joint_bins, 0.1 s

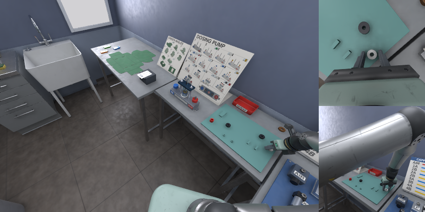R joints 79 59 48 97 -46 36 -27, 480 -381 15, 27 6 -96, 23 -97 0, 39. Torso joints 577. Base. Camera 9 169 730, 65 17 -74, 25 -97 0

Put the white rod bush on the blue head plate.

128 128 128 128 128 128 128 56 128 128 128 128
